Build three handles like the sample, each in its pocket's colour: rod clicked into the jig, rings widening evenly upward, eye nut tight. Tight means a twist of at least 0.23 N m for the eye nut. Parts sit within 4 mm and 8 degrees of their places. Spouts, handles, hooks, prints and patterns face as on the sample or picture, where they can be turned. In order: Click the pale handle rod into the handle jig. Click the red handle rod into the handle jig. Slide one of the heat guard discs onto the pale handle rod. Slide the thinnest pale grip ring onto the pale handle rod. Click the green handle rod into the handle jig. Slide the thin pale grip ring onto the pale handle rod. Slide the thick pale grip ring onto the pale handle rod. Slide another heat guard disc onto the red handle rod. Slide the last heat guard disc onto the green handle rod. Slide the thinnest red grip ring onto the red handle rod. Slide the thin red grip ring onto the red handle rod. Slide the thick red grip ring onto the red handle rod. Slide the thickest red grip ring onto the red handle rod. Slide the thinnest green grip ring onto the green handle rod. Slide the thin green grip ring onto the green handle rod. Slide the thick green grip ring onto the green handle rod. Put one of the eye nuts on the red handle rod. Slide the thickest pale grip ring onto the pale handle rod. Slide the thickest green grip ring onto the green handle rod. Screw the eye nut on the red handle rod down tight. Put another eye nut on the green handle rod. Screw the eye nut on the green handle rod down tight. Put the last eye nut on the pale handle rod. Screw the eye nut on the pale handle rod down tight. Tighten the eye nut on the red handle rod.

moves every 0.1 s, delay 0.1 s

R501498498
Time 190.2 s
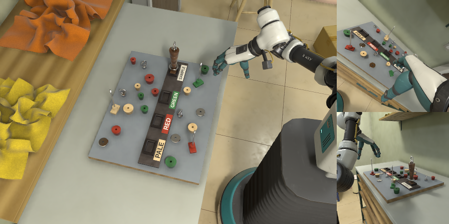C559 R562734432500600500401500514096t515488623i521606624m504606625r487607622l472604602e618740474

R500498497499500500500
R499497494498500501500
R494496491494502502500
R488496488488504503500
R481496486480506503500
R475496483472509504500
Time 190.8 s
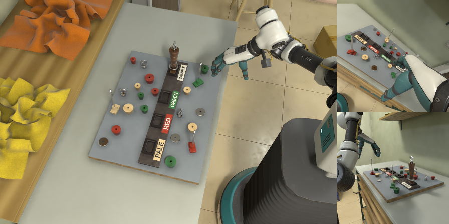C559 R560734429498600491401499516096t515488623i521606624m504606625r487607622l472604602e617742473

R471493483466511505500
R470490484463513505500
R470485489462514504500
R470482492461514503500
R472480498462514502500
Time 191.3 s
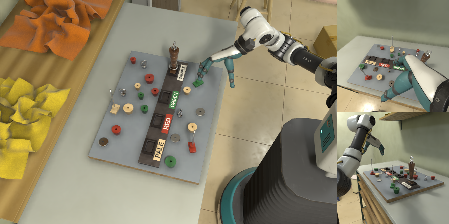C559 R545729420485579440406508533096t515488623i521606624m504606625r487607622l472604602e622745473

R473478502462515502500
R474475508462515502500
R475473513462514502500
R477472519461513502500
R478471523461513502500
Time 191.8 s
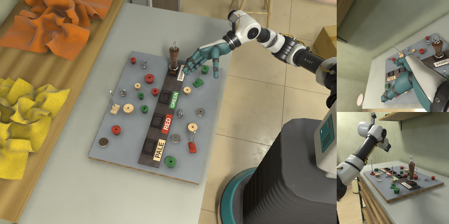C559 R530716421465526410415532543096t515488623i521606624m504606625r487607622l472604602e626747473

R480471528461513502500
R483469533462513503500
R486470538462512504500
R488470542461512504500
R491471545461511505500
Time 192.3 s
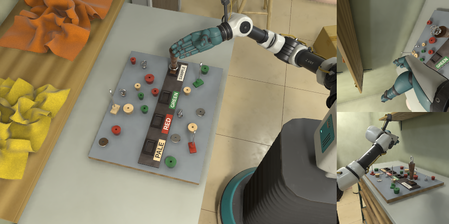C559 R520700437446465423422555530096t515488623i521606624m504606625r487607622l472604602e629749474

R494472549461510506500
R497474553461510507500
R499476555461509508500
R503479556461509509500
R506482557461508510500
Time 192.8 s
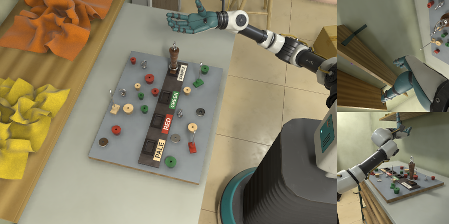C559 R516685466442423473420559503096t515488623i521606624m504606625r487607622l472604602e630749474

R509485558462508511500
R511487558462508512500
R514491558462507513500e494502497
R516495556462507514500
R516501553462507514500
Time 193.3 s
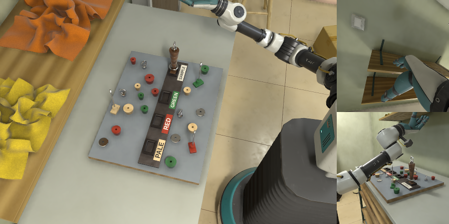C559 R521679499459417536409537481096t515488623i521606624m504606625r487607622l472604602e629749473

R517504551463507515500
R517508548463506516500
R518512546463506517500
R517516541463506517500
R517519537463507516500
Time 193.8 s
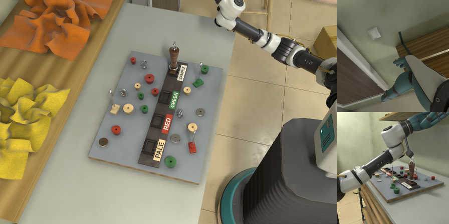C559 R530685528483451585402498479096t515488623i521606624m504606625r487607622l472604602e625749472

R515522531464506516500
R513525526464506517500
R511528521463506517500
R508529515463506516500
R505530508464506515500
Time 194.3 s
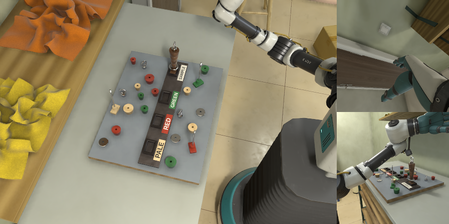C559 R537700545499511599407463503096t515488623i521606624m504606625r487607622l472604602e621747472

R503530502463506515500
R500529495463505514500
R498528488462505513500
R495526481462504511500
R493523474461504510500
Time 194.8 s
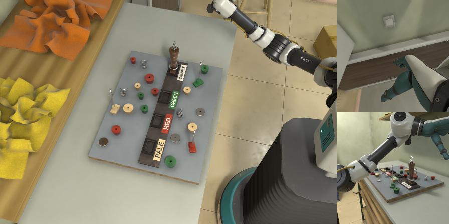C559 R538719545497569572420455540096t515488623i521606624m504606625r487607622l472604602e615743471

R491519466461503508500
R491514460461502506500
R492509458464501504500
R494503460469500502500
R497500467476499501500
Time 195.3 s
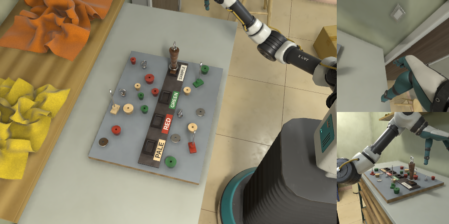C559 R533730526489598514427482566096t515488623i521606624m504606625r487607622l472604602e608738470

R499497477484499500500
R500497487491499500500
hold
hold
hold
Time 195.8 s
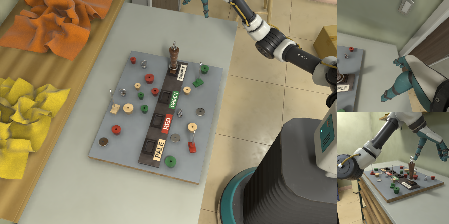C559 R532731515489599488426500567096t515488623i521606624m504606625r487607622l472604602e606735470

hold
hold
R502497498
R502496498
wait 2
R501498498
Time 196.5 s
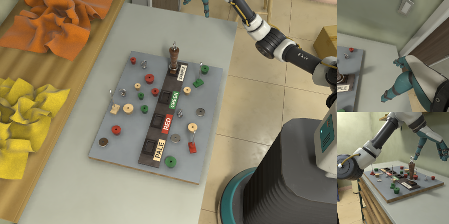C559 R532730515489599488426500567096t515488623i521606624m504606625r487607622l472604602e606735470

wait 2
Ri499500500m500496500
Ri498500500m500476497r500484501l500495502
Ri496500500m501450480r500456492l502471507
Ri495500500m502446456r502439465l506443491
Rm502468458r503455448l507443463
Rm501489475l504470455
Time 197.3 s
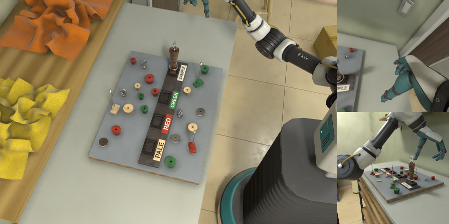C559 R532730515489599488426500567077t515488623i517606624m505554603r488559610l474570608e606735470

Rl500494469
Rm500499495l500500491
Rr500500496l501500496
R501493498e500495500
R502485498e500487499
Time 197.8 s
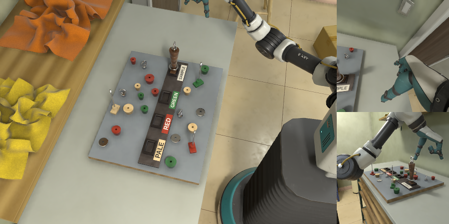C559 R532730515489599488426500567071t515488623i515604624m506544575r490540569l479538562e606735470

R502479499e500480498
R502481499e500480497
R500489498e500487498
hold
hold
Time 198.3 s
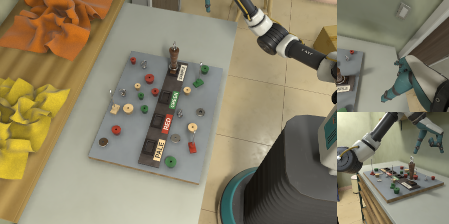C559 R532723515488599488426499567071t515488623i515604624m506544574r490540567l479539560e606728469

hold
R501497499500500500500
hold
B500500501
B502503508
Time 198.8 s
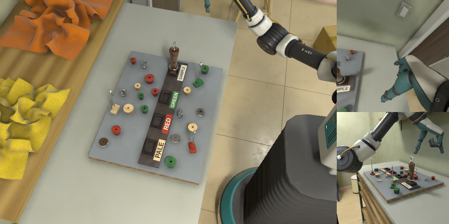C559 R532723515489599488426500567071t515488623i515604624m506544574r490540567l479539560e605728469

B506508522
B511514539
R497498495 B514519552
B517523562
B518525568
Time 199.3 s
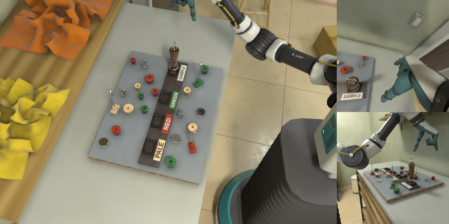C559 R512723497490599486419500559071t515488623i515604624m506544574r490540567l479539560e589728459

B519526571
B517525569
B516522562
B514519553
B510514539
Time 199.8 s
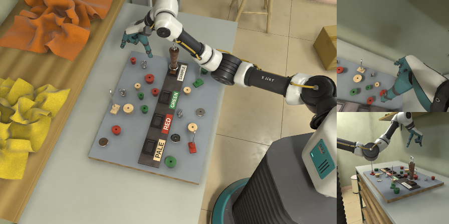C559 R471723445494599485407500536071t515488623i515604624m506544574r490540567l479539560e556728428

B506508524
hold
hold
hold
hold
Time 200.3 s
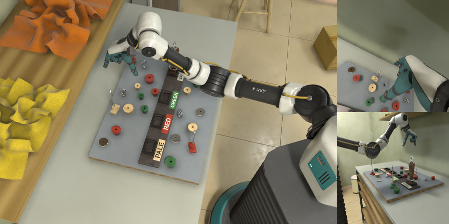C559 R461723428495599484404500529071t515488623i515604624m506544574r490540567l479539560e547727418

hold
hold
hold
hold
R502503500499503500500t500502501i500498501
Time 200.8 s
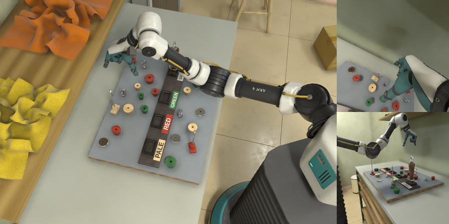C559 R461723427495599484404500529071t515488623i515604624m506544574r490540567l479539560e547728417

R502510499498507501500t500512501i500488501
R502520499497512502500
R502527500496515502500t500513501i500489500
R502532500496518502500i500490500
R502533500496519503500t500506499i500489500
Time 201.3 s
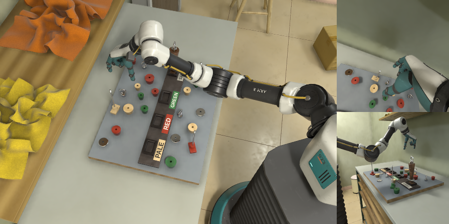C559 R461731427491598481410500543051t515501626i515591626m506544574r490540567l479539560e551733420

R503534499496519503500t500509500i500489500
R503535500496519503500t500510500i500489500
R504536499496519504500t500509500i500495500
R504537499496519504500t500509500i500495500
R504536499496519504500t500504500i500498500
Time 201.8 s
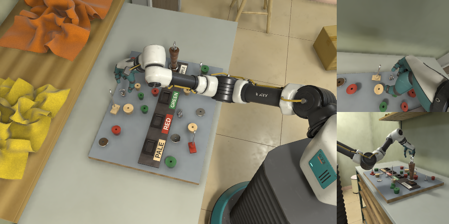C559 R461749428479596479429500570030t515514625i515574626m506543574r490540567l479539560e559745420

R503534499497519505500t500508498i501486497m500500499r500500498l500500499
R502530498497519505500t500504500i500499500m500501500r500500499
R500524498498517504500t501512498i501490498m500500499
R498515498498513503500t500500501i499505501m500500501
R498508497499509502500
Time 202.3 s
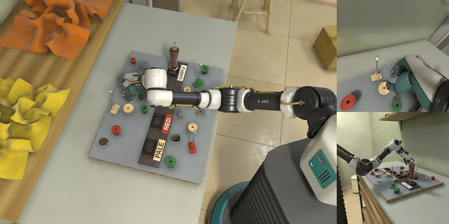C559 R461766428465592483455500589016t515524624i516567625m506544574r490540566l479539559e564755414

R500501498500505501500
R501499499t500498500
hold
hold
hold
R494502496
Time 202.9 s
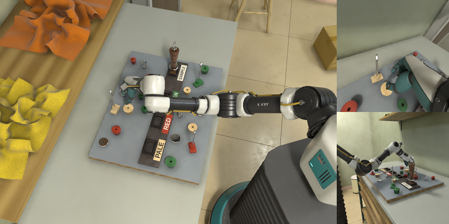C559 R460769427463591485462500593020t515522625i515571625m506544575r490540566l479539559e563756410

R486507493500500501500
R480510491
R480511491
R483512492
R488513493t500506500i500495500
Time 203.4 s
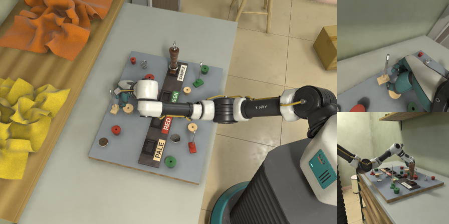C559 R453773424462591485462500593020t515522625i515571625m506544575r490540566l479539559e558755403

R493510496
R497507497t500506500i500495500
R500502499t500505500i500495500
Rt500505500i500495500
Rt499505500i500494500
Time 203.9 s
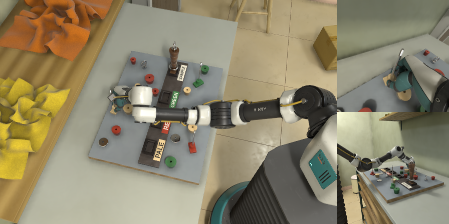C559 R449778422462591485462500593010t515529625i515565626m506544575r490540566l479539559e556755398

Rt500501499i500498499
Rt500506498i501493498m500500499
Rt501512496i502488496m500500497r500500497l500500498
Rt501515495i502486495l501500497
R501495499m500500497r500500497
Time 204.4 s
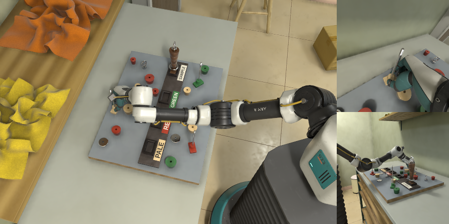C559 R449778423462591485462500593006t515531624i515561625m506544573r490540565l479539559e556755398

R501490499500501500500m500500497r500500497l501501497
R502481498500502500500t502514496m500500497r500500497
R504471496500502500500m500500497r500500497l500500498
R509462492m500500497r500500497l500500498
R515454485500498500500
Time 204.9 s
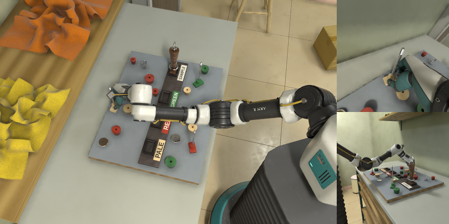C559 R449772422462591486464500593006t515532624i515561625m506544569r491540560l479540554e554753398

R524455479500494500500m500500497r500501498l500501498
R532461474500489500500
R540470472500485500500m500500497r499501499l500501499
R544478471500482500500
R545484470500482499500
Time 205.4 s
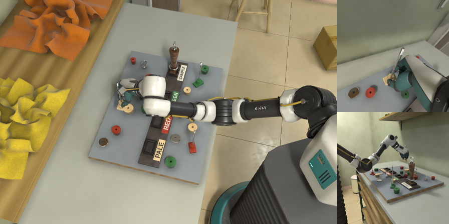C559 R462753412463591481453499588006t515532624i515561625m506544565r490540557l479541552e558756403

R546487467500484499500m500501499r500502499l500501499
R543491462499489499500
R536497457499496499500
R526508455499504499500
R515521455500510500500
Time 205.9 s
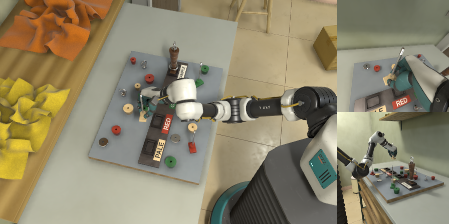C559 R483748395468591474435500576006t515532624i515561625m507545563r490542556l478542551e568763405

R507534462500512500500
R503543473500510499500
R502542484500508499500
R501533493
R501519497
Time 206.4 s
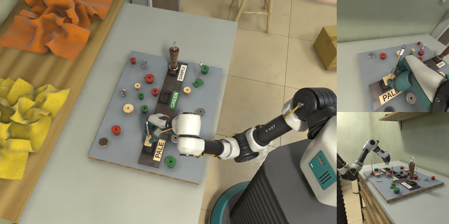C559 R487765379465591479449500586006t515532624i515561625m507545563r490542556l478542551e577774374

R501507499
hold
hold
hold
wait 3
R501499499502501496500
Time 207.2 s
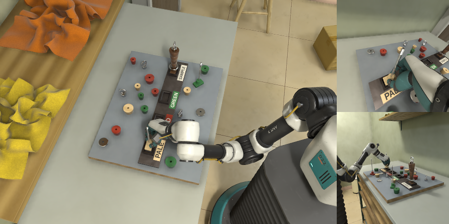C559 R487770378465591479450500586006t515532624i515561625m507545563r490542556l478542551e580775373

R500501499503501491500
R498501498504500489500
R498501498504500490500
R499501499502500494500
R501502499
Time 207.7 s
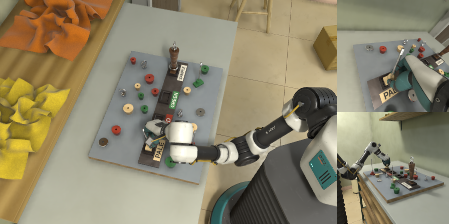C559 R487772378477596484451502587006t515532624i515561625m507545563r490542556l478542551e575772370

R501501499
R500500498
R498498498
R498498497
R501500498499500504500
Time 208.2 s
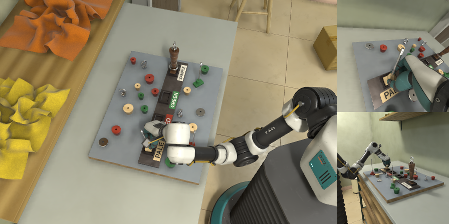C559 R486773378479597484451503587006t515532624i515561625m507545563r490542556l478542551e574772370

R504502500497500509500
R506503501496500511500
R506502501497500511500
R505502501498500507500
R504502500
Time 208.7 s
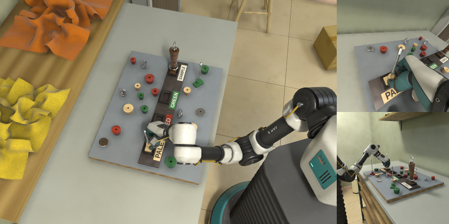C559 R487774378467592480450501587006t515532624i515561625m507545563r490542556l478542551e581776373

R502501500
hold
hold
hold
Rt502511497i502490497
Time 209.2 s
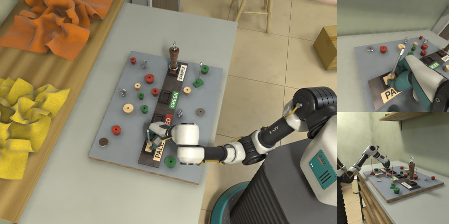C559 R487775378465591479450500587006t515532624i515561625m507545563r490542556l478542551e583777374

Rt500504499i500497499
R501497499t500499500i500501500
R501495500t500499500i500501500
R502493500t500499500
R502491500
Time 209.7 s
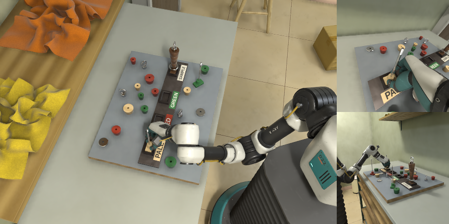C559 R487775378465591480450500587009t515530624i515564625m507545563r490542556l478542551e583777374

R501491500
R501493499
R501496499
hold
Rt500505500i500495500m500498511r500498510l501497509
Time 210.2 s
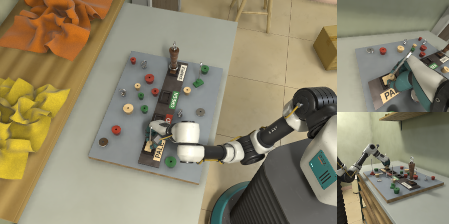C559 R487772378465591480450500587009t515530624i515563625m507545563r490542556l478542551e582776373

hold
Rt500501500i500499500
Rt502517494i503483493m500501501r500500501l500500501
Rt504533485i507468484m500500497r500500497l500500498
Rt506543476i509460475l501500497
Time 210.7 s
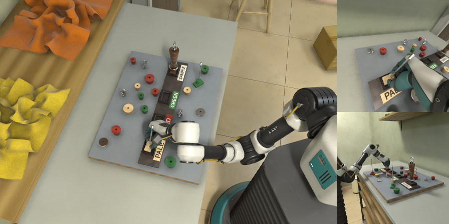C559 R487772378465591480450500587005t515532624i515561625m507544573r490540565l479539559e581776373

Ri509461476m500500497r500500497
R501500499i509460475m500500497r500500497l501501497
R501503499t505541477i509459475m500500497
R501506499t505540478m500500497r500500497l500500498
R500508499m500500497l500500498
